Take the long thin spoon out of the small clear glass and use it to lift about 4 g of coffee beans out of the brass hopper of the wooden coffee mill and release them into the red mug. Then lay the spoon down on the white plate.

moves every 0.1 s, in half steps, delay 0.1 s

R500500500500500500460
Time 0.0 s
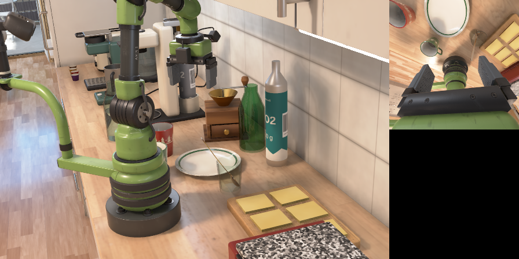C521 R493595571500600500588500453094

R500500500500500500460
R500500500500500500460
R500500500500500500474
hold
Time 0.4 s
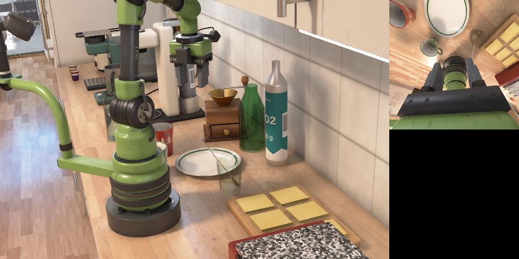C521 R493595571500600500588500453041

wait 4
R498502502
R497504506502502502500
R492510513506504503500
R487516522511508505500
R480522531513512506500
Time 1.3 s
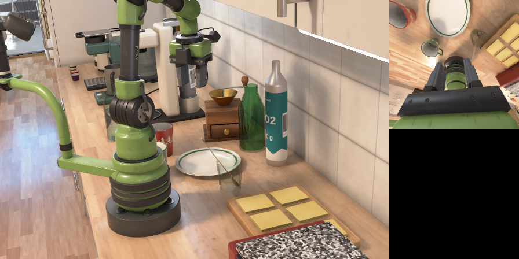C521 R493596572500600501588501452040

R475526539517516508500
R469530546519520510500
R466534551524526511500
R463538555526532513500
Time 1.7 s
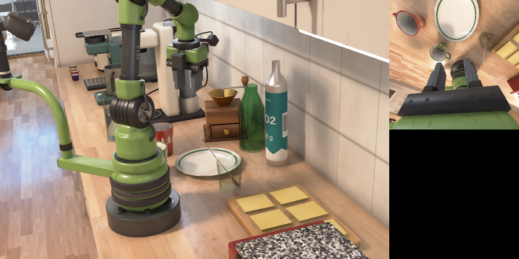C521 R489599577496599509584508446040

R461540557526538515500
R461542557526546515500
R465542555526554515500
R470544548524564515500
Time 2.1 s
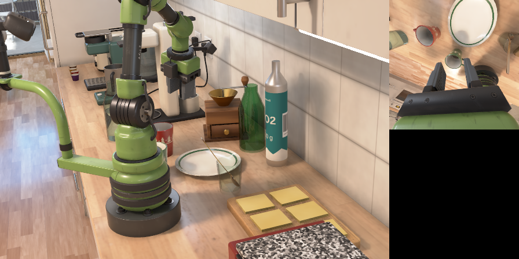C521 R484605585493597522574520436040

R477546541522572513500
R486550530519578510500
R496550519517584506500
R509550505512588500500
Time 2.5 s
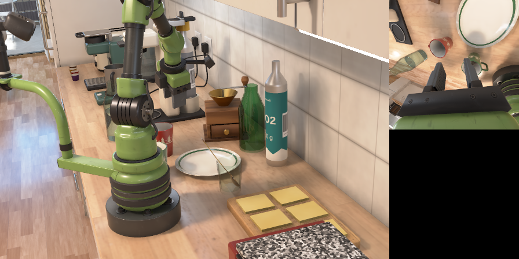C521 R479613593497593537542535417040

R522546495509590495500
R531540490509588489500
R536536485506584485500
R539530477501580480500
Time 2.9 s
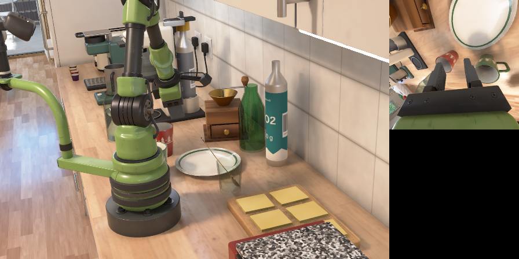C521 R481620594516590541500541409040

R540526467497576476500
R539522455495574472500
R535520443490570471500
R530514434486568468500
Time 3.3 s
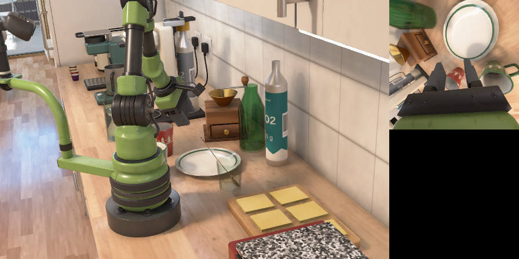C521 R487625590541586529468543416040

R523508427482564466500
R516502421480560466500
R510496418478554467500
R506490419478550467500
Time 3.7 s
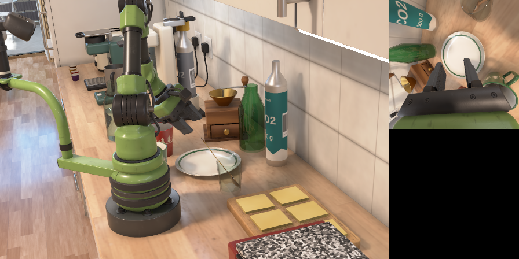C521 R491627581560580507449544426040

R500484423476544467500
R495482428476540469500
R492480435476534471500
R491480441479530474500
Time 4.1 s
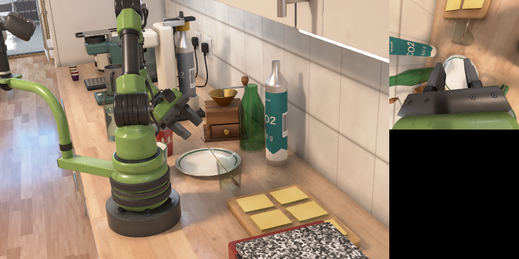C521 R492625567572565478438547437040

R490480449481526478500
R489482457484522482500
R490484467486516486500
R493488477489512489500
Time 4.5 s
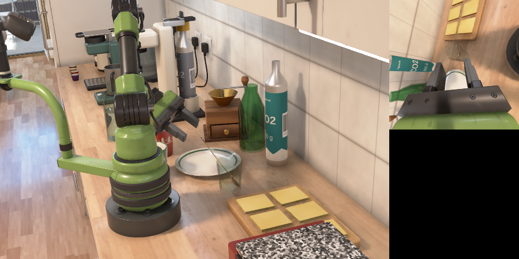C521 R490622558575553460435548441040

R494492485493508493500
hold
R500498496498502498500
hold
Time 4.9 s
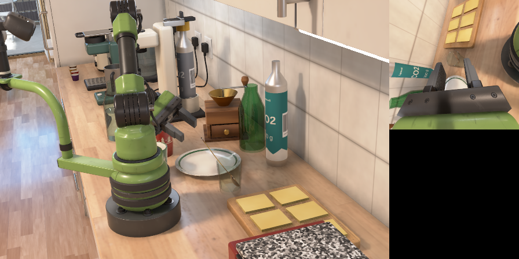C521 R489620555575547454434549442040

hold
R500500500
hold
R500500500500502500496
R505504495500506500500
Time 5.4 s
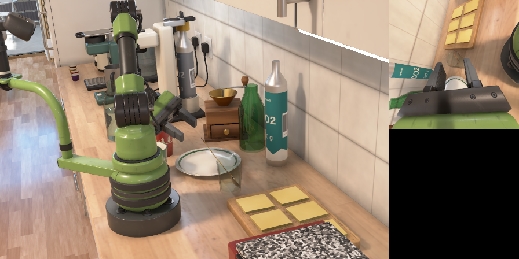C521 R489620555575546453434548442040

R515510488500514500500
R527520476500526500500
R538528467500536500500
R544532462500542500500
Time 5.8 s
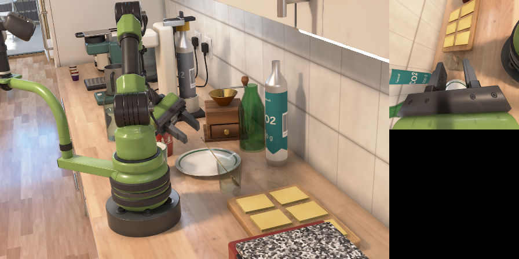C521 R492622553571546447429548448036

R544532464500542500500
R540528467500538500500
R535524471500534500500
R527520476500526500500
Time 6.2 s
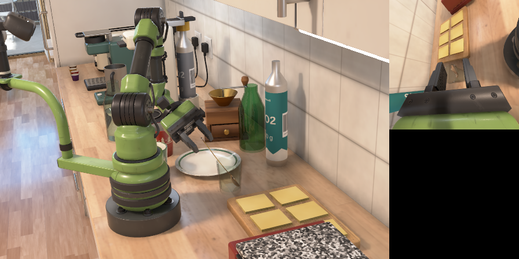C521 R499627547557546432420548465036

R520514483500520500500
R513510490
hold
hold
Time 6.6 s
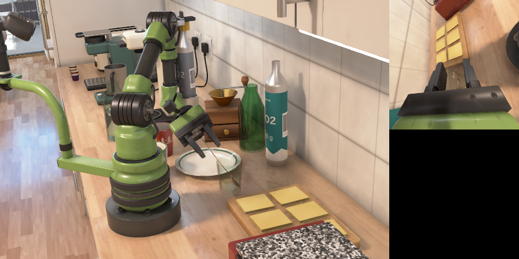C521 R502629545550546427416548474036

R500500500
hold
hold
R500500500500500500464
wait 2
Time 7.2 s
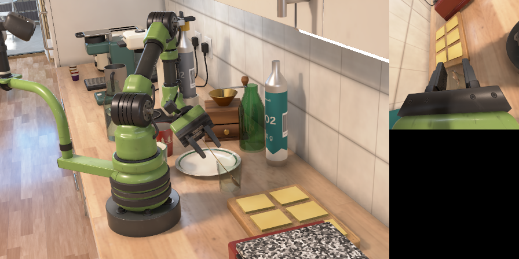C521 R502629545550546427416548474035

hold
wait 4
R498494500
R498484500500500498500
R496468499501500496500
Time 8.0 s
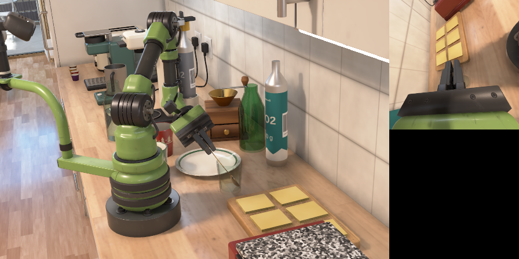C521 R502629545550546427416548474003

R494454499
R492438497501500494500
R490426499501498494500
R493420505501496494500
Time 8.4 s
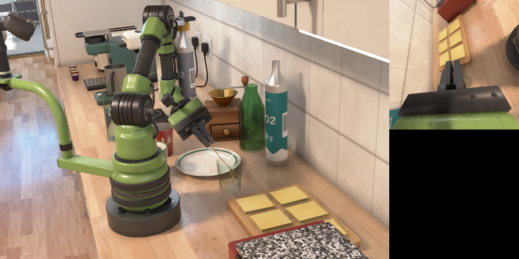C521 R501623545551546427417550474003

R496420519501490494500
R505428544500480496500
R515436571498466498500
R527446601496452500500
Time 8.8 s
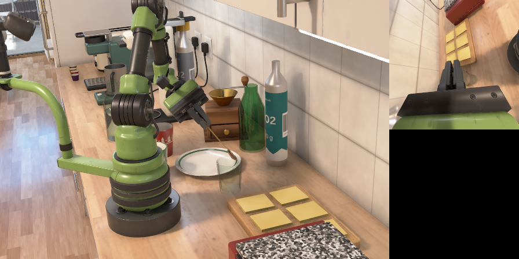C521 R500611547555545430420553471003

R534452625496440500500
R538458644496432502500
R541460654496428502500
R542462660495426505500
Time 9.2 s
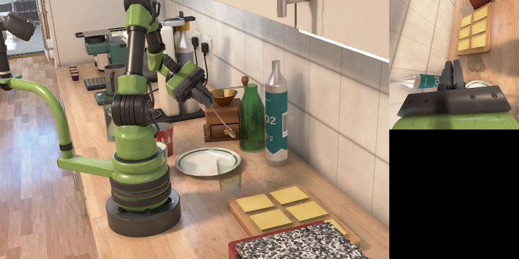C521 R505603564572545447431551449003

R540462662495426505500
R539464664495424505500
R539464664497424504500
R536464663496424502500
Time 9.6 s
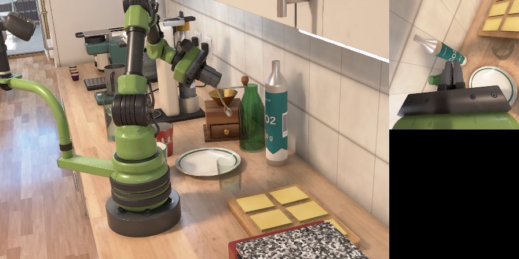C521 R511597589585546476453548426003

R536464659496426502500
R532466645496432502500
R528470628496440502500
R521476600496452502500
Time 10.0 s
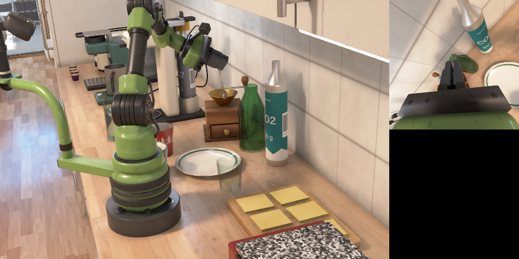C521 R517592613587548509484545412003

R513484571498464500500
R507490543
hold
hold
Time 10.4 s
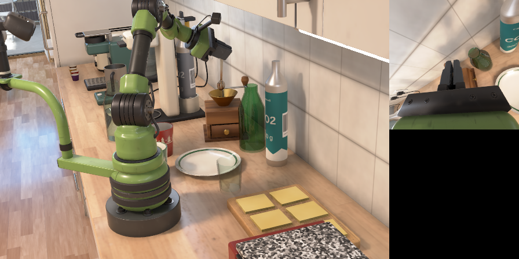C521 R520589626583549526503544410003

hold
hold
R502512504
R503524508
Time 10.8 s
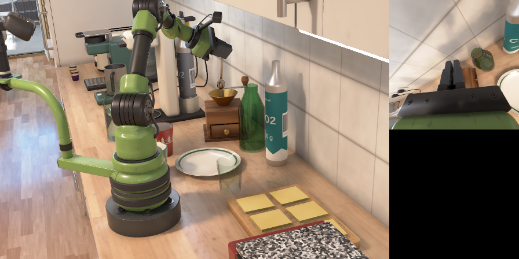C521 R520589627582549528504544410003

R503540512
R501548512500498500500
R502548516500494498500
R504542518501488494500
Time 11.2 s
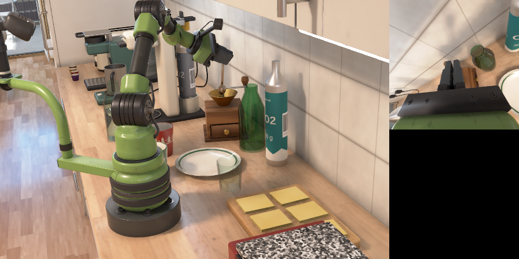C521 R520594629582549528505544410003

R508536519501486492500
R508532519501486494500
R508528517501490496500
R506526513502494500500
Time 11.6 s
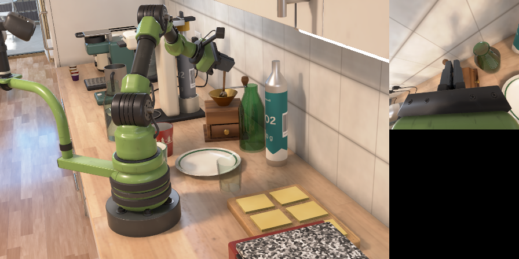C521 R521600631582546534512544411003

R503524510502500504500
R501524506503504506500
R498520502503512510500
R496516497504520514500
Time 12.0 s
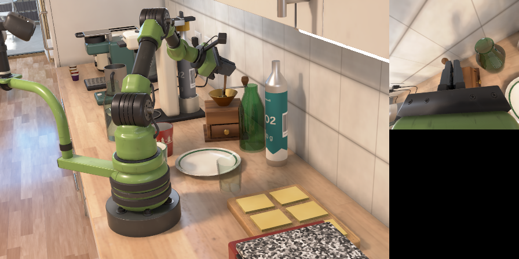C521 R522604633581546535512546412003

R493512493504528518500
R489512491506530519500
R487514492507532521500
R487514490508530519500
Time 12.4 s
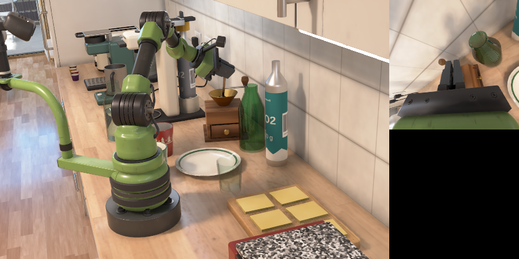C521 R521606632581552525495549413003

R488516485514528518500
R489520479520524516500
R489522475526522513500
R487522475530520512500
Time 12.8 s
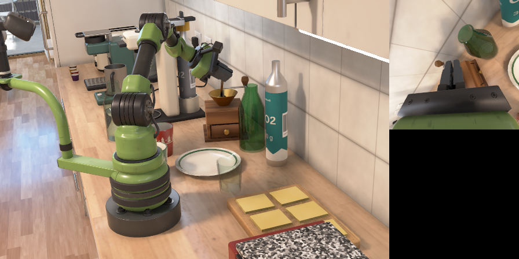C521 R519608630580558518478555420003

R487524477532520512500
R485524480532520512500
R486524482530518510500
R486522484525516509500
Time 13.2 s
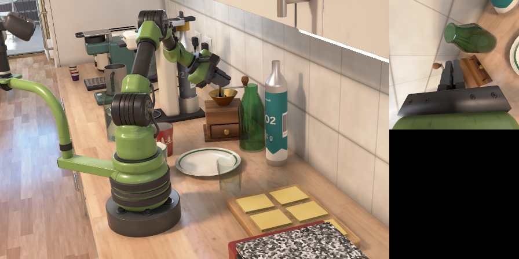C521 R517612626578559519466566433003

hold
hold
hold
hold
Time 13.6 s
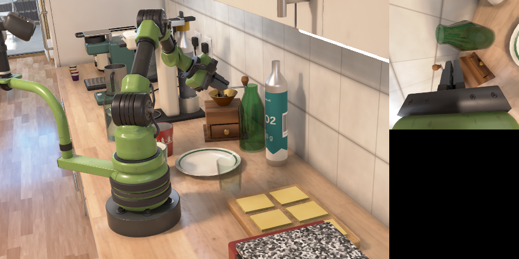C521 R516614625578560520460571442003

hold
hold
hold
hold
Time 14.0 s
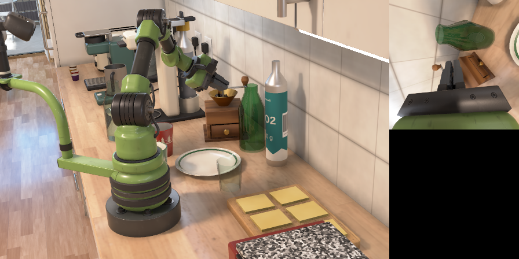C521 R516614625578560520460571442003

hold
R498502498502500498500
R494502499503500494500
R492502497505500489500
